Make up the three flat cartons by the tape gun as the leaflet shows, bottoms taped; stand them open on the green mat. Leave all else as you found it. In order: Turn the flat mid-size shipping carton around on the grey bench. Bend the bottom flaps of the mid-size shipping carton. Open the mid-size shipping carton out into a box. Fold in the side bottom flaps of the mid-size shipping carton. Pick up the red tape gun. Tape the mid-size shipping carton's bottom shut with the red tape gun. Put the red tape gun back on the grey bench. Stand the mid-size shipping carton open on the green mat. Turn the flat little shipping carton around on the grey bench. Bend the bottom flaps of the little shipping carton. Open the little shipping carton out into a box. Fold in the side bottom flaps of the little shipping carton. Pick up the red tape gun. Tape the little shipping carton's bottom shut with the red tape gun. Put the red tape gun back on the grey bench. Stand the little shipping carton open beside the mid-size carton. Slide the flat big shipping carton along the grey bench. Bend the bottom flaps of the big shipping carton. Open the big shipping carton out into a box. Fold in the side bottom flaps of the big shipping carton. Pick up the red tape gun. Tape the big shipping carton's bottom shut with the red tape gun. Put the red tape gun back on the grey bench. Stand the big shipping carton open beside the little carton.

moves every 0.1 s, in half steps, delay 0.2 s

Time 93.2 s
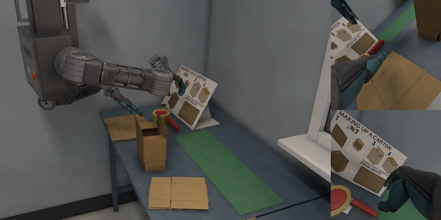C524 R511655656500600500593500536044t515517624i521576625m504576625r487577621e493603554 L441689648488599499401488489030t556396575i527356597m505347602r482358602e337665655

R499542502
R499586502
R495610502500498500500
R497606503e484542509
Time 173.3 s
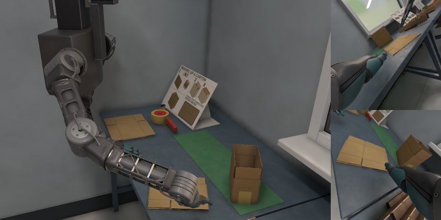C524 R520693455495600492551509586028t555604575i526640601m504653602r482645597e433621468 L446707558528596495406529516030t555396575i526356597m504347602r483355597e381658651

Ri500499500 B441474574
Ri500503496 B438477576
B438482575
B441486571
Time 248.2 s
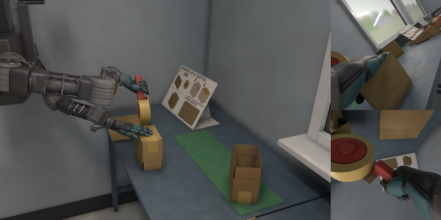C524 R481630616599492491512572569000t538576597i520540577m505535567r491530565e439600518 L463686568546588488415548523029t555396575i527357597m504347602r482356598e351659640

Lr499506506
Lr499507507
R497502512492500499500 L494520505r499506506
R491500533488500499500 L493502507
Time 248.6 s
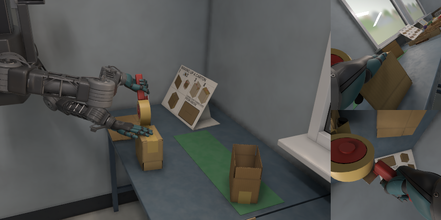C524 R482629613599493491511568572000t538576597i520540577m505535567r491530565e439600514 L463686569546588488415548523029t555396575i527357597m504347602r482355598e351659640

R484496551488498497500 L493488507
R483494559488498497500 L495478508m500506506
R485494555488498499500 L486474501i499505505
R486488549490500499500e491488557 L470472495i499501501m500501500r500497497
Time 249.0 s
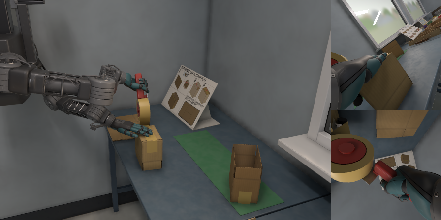C524 R480629619599492491512571569000t538576597i520540577m505535567r491530565e439600521 L462684569544589489414545522026t555396575i526361601m504350606r482359602e352659641

R486480543492500499500e492484549 L449476490i501494494m500494494r501495495e479506512
R488474541492500499500e492480545 L431482488i501493493m500493493r501495495
R491472535 L423492487i501494494
R492474527494500499500 L421502485m500498498
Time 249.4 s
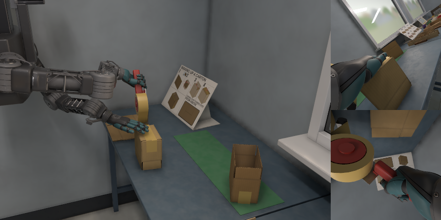C524 R477627630599490492513575565000t538576597i520540577m505535567r491530565e437598533 L456679568541591490412543522024t555396575i525363603m504352607r482358601e351659643

R493480517498504502500 L429514486510504495500m500499499
R496484506505510506500 L445530491525506484500i500499499
R496494496513516511500 L466546497536510477500
R498502482517520513500 L482560500540510473500
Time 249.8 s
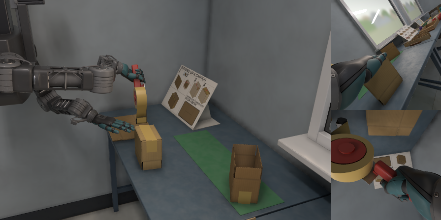C524 R475622635599489491514576563000t538576597i520540577m505535567r491530565e436595539 L440679566542590492413543524029t555396575i526357598m504347602r482355598e340662644

R498506476519524516500 L494566505543510471500e491500507
R500510472521524516500 L493570509545510472500e496500506
R502512474523526518500 L494568518546508474500e498500506
R502512472524528520500 L492564523546506476500
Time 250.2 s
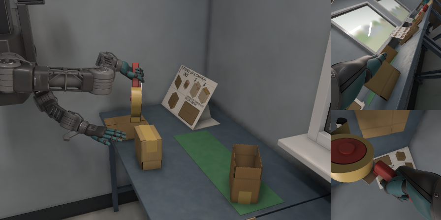C524 R474622632597500476517569570000t538576597i520540577m505535567r491530565e435598540 L435690566559580513424549543030t555396575i526356597m504347602r482355598e335663645

R505514470526532522500 L493554536546504482500
R507518470528536522500 L492544545543500490500
R508522473530536523500 L491526555534492501500
R510526475532536525500 L490506565525484512500
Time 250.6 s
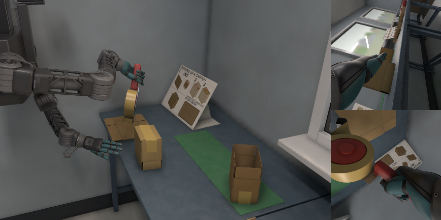C524 R474626625589519459524558578000t538576597i520540577m505535567r491530565e435602539 L434702572572561533435543563030t555396575i526356597m504347602r482355598e335663646

R512528475530536525500 L492486574514478525500
R514528479530534525500 L491468580505474535500e488496523
R513528483528532522500 L491454580497470540500e494494522
R513528485524530520500 L491448578490470541500e501494514
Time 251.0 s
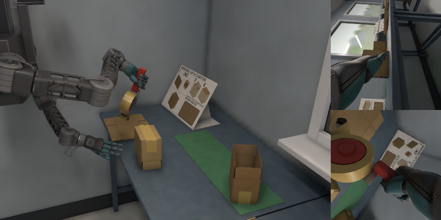C524 R476632619570544444537545582000t538576597i520540577m505535567r491530565e433608538 L431704586563558551426525563030t555396575i526356597m504347602r482355598e331663650

R511528487522528520500 L492444572486470543500e507496509
R509528489522528520500 L490442567484470543500
R509526489525528518500 L491442561481470540500
R507526487525530518500 L491446557479472540500
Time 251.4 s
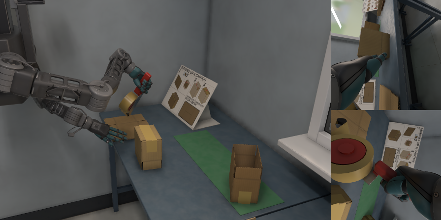C524 R478640615549563440550536579000t538576597i520540577m505535567r491530565e432613537 L428695603531575558410503544030t555396575i526356597m504347602r482355598e331662654

R506528482524532520500 L488452551477472538500
R506528482526534522500 L486456545475472536500
R504528480530538523500 L485466535473474530500
R500528476530540523500 L484478525472478522500
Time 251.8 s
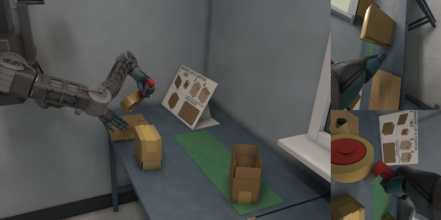C524 R478647612527578444563530572000t538576597i520540577m505535567r491530565e430617536 L424684615496588548405481527030t555396575i526356597m504347602r482355598e335662652

R496528474530540523500e495526469 L481492512473482514500
R492526471530540523500e501518460 L478504500474486504500
R491522469530540523500e504512450 L479514488476490496500
R491522465530540523500e503512444 L478524480479492488500
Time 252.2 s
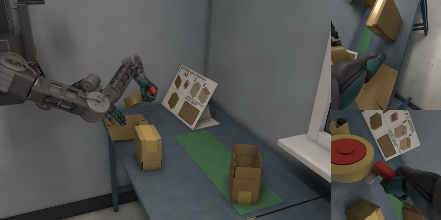C524 R477654607499590457577528557000t537576597i520540577m505535567r491530565e429623531 L420679620475593527406470517030t555396575i526356597m504347602r482355598e336662649

R489522467530540523500e494522447 L476532474479492482500
R485522467528540522500 L475538468480494478500
R488514475523530516500 L480530474485496483500
R497504488511514507500 L491514489493498491500
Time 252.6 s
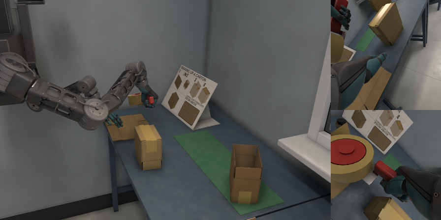C524 R474659601476595480587530538000t537576597i520540577m505535567r491530565e429627521 L415684615481598509403479515030t555396575i526356597m504347602r482355598e323664647

R502496498506504501500
R504496502
hold
hold
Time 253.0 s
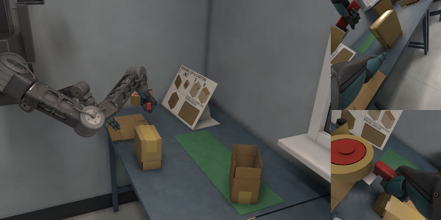C524 R472661598468594493590533529000t537576597i520540577m505535567r491530564e426631516 L413688612488599502402488514030t555396575i526356597m504347602r482355598e315664646

hold
R502496502
R502496502
hold
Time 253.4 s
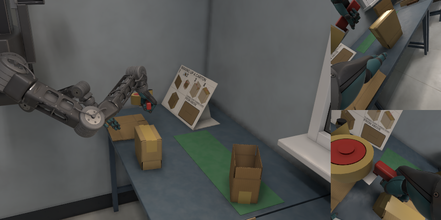C524 R472661598468594493590533529000t537576597i520540577m505535567r491530564e426631516 L413688612488599502402488514030t555396575i526356597m504347602r482355598e315664646

hold
B501500501
B509501508
B523501519
B538501531
B550502541
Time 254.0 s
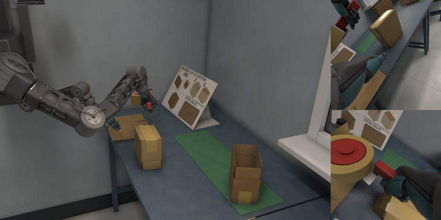C524 R473661599468594492590533529000t537576597i520540577m505535567r491530564e428630518 L413688612488599502402488514030t555396575i526356597m504347602r482355598e315664647

B557501548
B560498550
B558496548
B550495543
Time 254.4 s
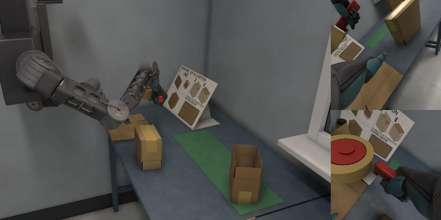C524 R487661623469594489586533539000t537576597i520540577m505535567r491530564e451630536 L426688629488599501401488502030t555396575i526356597m504347602r482355598e325664652

B539495534
B525496522
B510498509
hold
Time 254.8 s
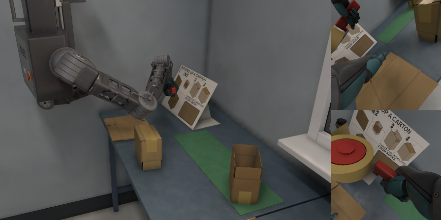C524 R501660648471594485580533550000t537576597i520540577m505535567r491530564e476630557 L440688647488599499401488490030t555396575i526356597m504347602r482355598e336664656

hold
hold
R503494503504500499500
hold
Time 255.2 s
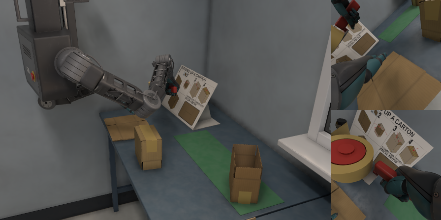C524 R501661651471594484579533551000t537576597i520540577m505535567r491530564e479631560 L440688648488599499401488488030t555396575i526356597m504347602r482355598e337664656

R500498500
hold
hold
R504532501
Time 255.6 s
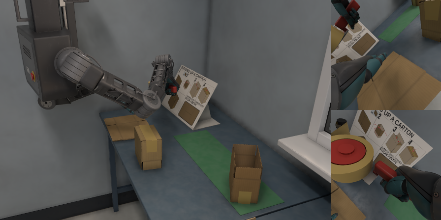C524 R502661651471595485579533551000t537576597i520540577m505535567r491530564e479631559 L440688648488599499401488488030t555396575i526356597m504347602r482355598e337664656

R506568502504498501500
R504586501
R505582504504496501500
R509582505
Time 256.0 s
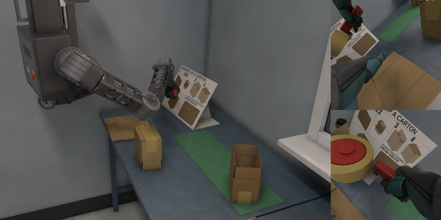C524 R502668651471594484579533552000t537576597i520540577m505535567r491530564e477633559 L441688648488599499401488488030t555396575i526356597m504347602r482355598e337664656

R507582505504498501500
R507580505504498501500
R508578503504498501500
R513568505
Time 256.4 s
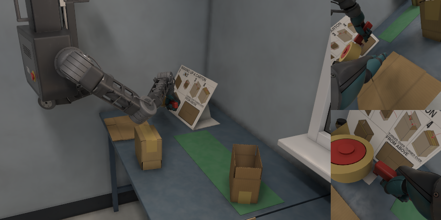C524 R503686652471594484578533553000t537576597i520540577m505535567r491530564e473637559 L441688648488599499401488488030t555396575i526356597m504347602r482355598e337664656

R515556505
R513544505
R509534503
R506524502
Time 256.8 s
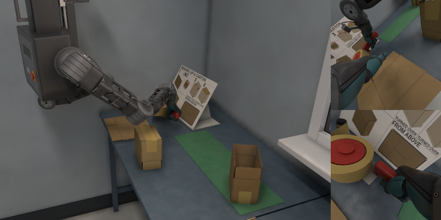C524 R505702652471594483577534554000t537576597i520540577m505535567r491530564e470640562 L441688648488599499401488488030t555396575i526356597m504347602r482355598e337664656

R504518501
R502510501
R500504500
Re506494500
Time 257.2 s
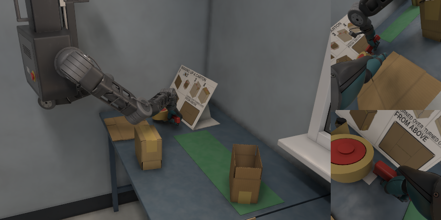C524 R507708653471594484577533554000t538576597i520540577m505535567r491530565e469640563 L441688648488599499401488488030t555396575i526356597m504347602r482355598e337664656

hold
R500498500500498500500
hold
hold
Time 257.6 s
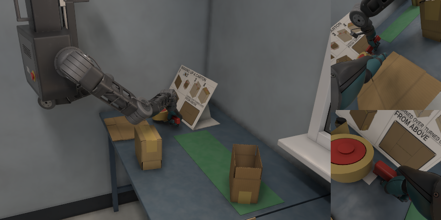C524 R507708653471594485577533555000t538576597i520540577m505535567r491530565e469640563 L441688648488599499401488488030t555396575i526356597m504347602r482355598e337664656

R502500501499500496500t497504495i499498494m500501496r500500497
R504498501500500494500t499502499i500499498m500500499r500500499
R504496499503500492500t500499500i500501500m500501500r500501500
R504496499503500492500t500499501i500502501m500502501r499502501
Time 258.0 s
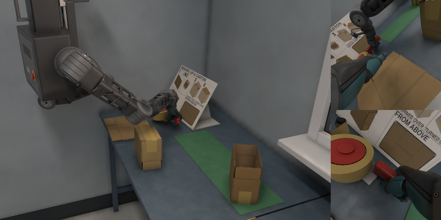C524 R507708653472595485577531555000t538575598i520540577m505535567r491530565e469640562 L441688648488599499401488488030t555396575i526356597m504347602r482355598e337664656

R504496499503500492500t500498501i500503501m500503501
R504494501505500493500t495468519i502514530m500515533r498520537
R504494501507502492500t488447524i503532544m499538551r498536549
R504496499505502491500t477442518i502547536m500550545r498551543
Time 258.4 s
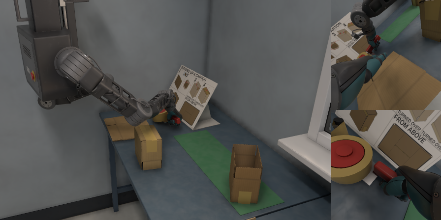C524 R508708653478597487579526555000t539571600i520541579m505536570r490532568e469641561 L441688648488599499401488488030t555396575i526356597m504347602r482355598e337664656

R504498499505500493500t485470507i500547513m499537522r499530518
R504500499505500493500t491490500i497535501m499512505r500514504
R502508494503500492500t496500500i496529498m499501502r500503501
R502510494501500492500i496519497
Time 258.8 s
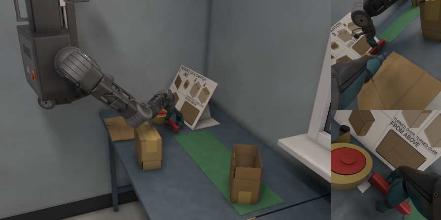C524 R509706654484598491581518556052t519513624i522579624m505581624r488578621e469641558 L441688648488599499401488488030t555396575i526356597m504347602r482355598e337664656

R503506497503500492500t498499500i497508498m500499500
R503504497502502494500i502485503r500501500
R503502497503502492500i503476503
R503500499503500492500i503479502
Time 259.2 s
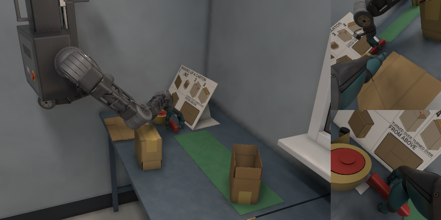C524 R510706654490599495582511557066t516513624i518607622m504581625r488581621e469643556 L441688649488599499401488488030t555396575i526356597m504347602r482355598e337664656

R503498499505500493500i501487500
R504496499505500493500
R504496499505500491500i500499500
R504498501505500491500
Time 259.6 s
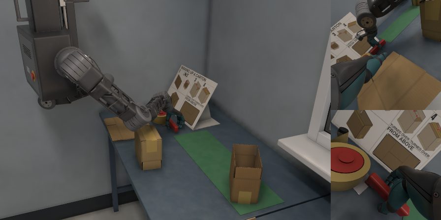C524 R511706654495600497583505556054t515513624i521582625m504581625r488582621e468644554 L441688648488599499401488488030t555396575i526356597m504347602r482355598e337664656

R502496501
R500488500i500501500
R500476500
R500464500
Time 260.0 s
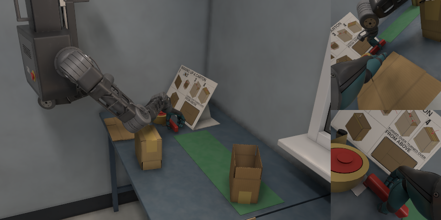C524 R512705654501600500583499556053t515513624i521581625m504581625r488582621e468644552 L441688648488599499401488488030t555396575i526356597m504347602r482355598e337664656

R500452500
R500442500
R500436500e521484495
R500436500
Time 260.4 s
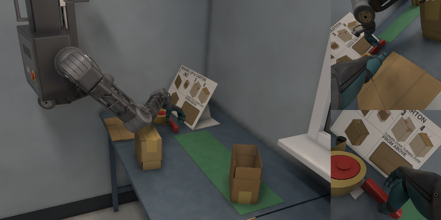C524 R512698654501600501583499556054t515513624i521581625m504581625r488582621e469643551 L441688648488599499401488488030t555396575i526356597m504347602r482355598e337664656

R500458500
hold
R498500499
hold
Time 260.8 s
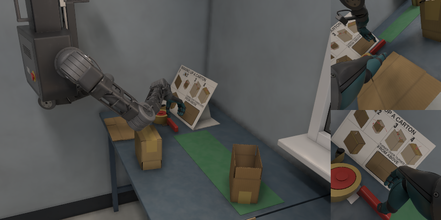C524 R512686654501600501583499556054t515513624i521581625m504581625r488582621e473641550 L441688648488599499401488488030t555396575i526356597m504347602r482355598e337664656

R498498499501500503500 L501498503
R488484493514502516500 L505490515491494501500
R473468486529502532500 L511480528482488504500
R468460482534502540500 L518474532477484504500
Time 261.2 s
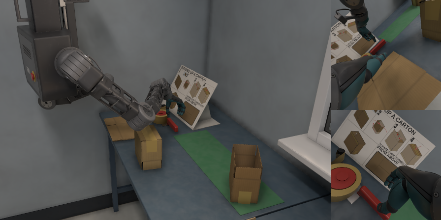C524 R512686654500600501583499556054t515513624i521581625m504581625r488582621e473641550 L441688649488599499401488488030t555396575i526356597m504347602r482355598e337664656

R470460483534500542500 L518474532477482504500e532498516
R471460487533498544500 L518474532477480504500e530496528
R471460492530496545500 L519474530476476506500e532496522
R477462494527496548500 L522474521472472507500e531496520
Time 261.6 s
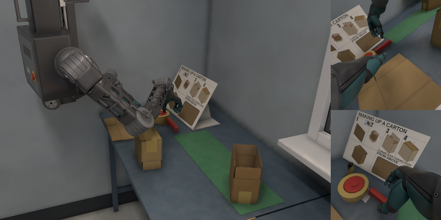C524 R505678651475594523582508556054t515513624i521581625m504582625r488582621e471643540 L444683654486598483404483480030t555396575i526356597m504347602r482355598e343664657

R481464495522496551500 L524474515470468506500e528496517
R485468499516494549500 L523478513468464505500e524496517
R490470505511494546500 L524478504466460505500e517494519
R495472507503494544500 L525480501467458503500e512496513
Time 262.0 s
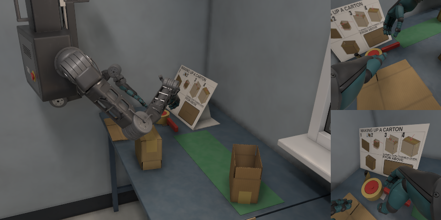C524 R498669650445574539576524561054t515513624i521581625m504582625r488582621e470644535 L448677658488591461410474465030t555396575i526356597m504347602r482355598e349663662

R498474510498496540500 L527480495467458503500e509498503
R505478510493498536500 L525482490467458503500e506498506
R509480512490498535500 L523482489467458503500e501498509
R510480512487500531500 L522482491467458503500e500500500
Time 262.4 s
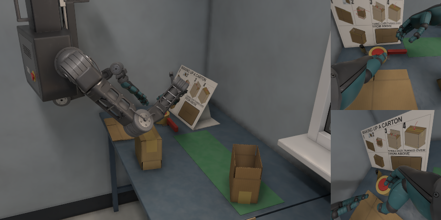C524 R496662652423551539562544565054t515513624i521581625m504582625r488582621e471643540 L454673657501579438424460448030t555396575i526356597m504347602r482355598e352663664

R511480510485502531500 L525480490465458502500e501500498
R514480507481504529500 L523480489465458502500e498498506
R517480506479506529500 L521480495464460504500e499500502
R517478506478508526500 L523476502464460504500e502498501
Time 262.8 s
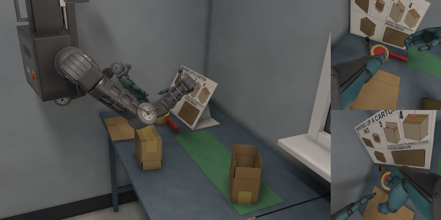C524 R498657654413534536549563560054t515513624i521581625m504582625r488582621e475639549 L460668655521562424443445439030t555396575i526356597m504347602r482355598e353662665

R518476502476510525500 L522474504462462505500e505500498
R520472499474514525500 L522470510462462505500e508498507
R518468496472516524500 L523468519461464507500e512498507
R518464492472520524500 L521462531460466511500e518492519
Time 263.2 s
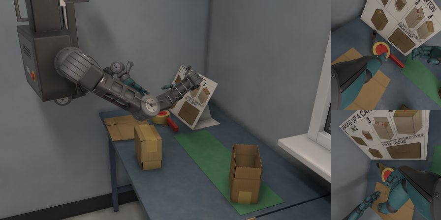C524 R501652655409521536537581546054t515513624i521581625m504582625r488582621e478632556 L466662654543542420463427442030t555396575i526356597m504347602r482355598e353662666

R517460487472524524500 L521456537459466513500e525490518
R516456480473528522500 L520452550460468515500e530484530
R515450476473530522500 L520448556460470517500e537480539
R515446471473532522500 L520442569460472522500e548476537
